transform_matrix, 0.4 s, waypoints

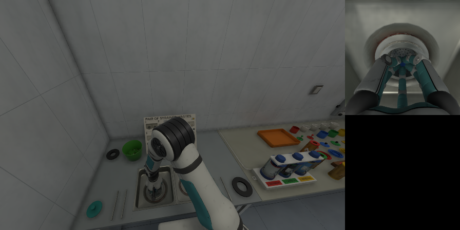R 398 247 787, 0 0 -100, 81 59 0, 10, tips 0 -12 147, 13 -4 146, 8 11 147, -8 10 146, -12 -4 147. Base. Camera 30 178 1648, 82 -10 -57, -13 -99 0
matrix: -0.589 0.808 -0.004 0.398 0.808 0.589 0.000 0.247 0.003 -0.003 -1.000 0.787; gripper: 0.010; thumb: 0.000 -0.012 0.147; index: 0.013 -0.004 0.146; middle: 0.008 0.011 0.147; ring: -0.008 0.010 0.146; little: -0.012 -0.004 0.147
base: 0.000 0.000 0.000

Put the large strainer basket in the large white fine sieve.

matrix: -0.589 0.808 -0.004 0.398 0.808 0.589 0.001 0.247 0.003 -0.003 -1.000 0.782; gripper: 0.000; thumb: 0.000 -0.006 0.143; index: 0.005 -0.003 0.142; middle: 0.002 0.003 0.141; ring: -0.003 0.003 0.142; little: -0.003 -0.001 0.142
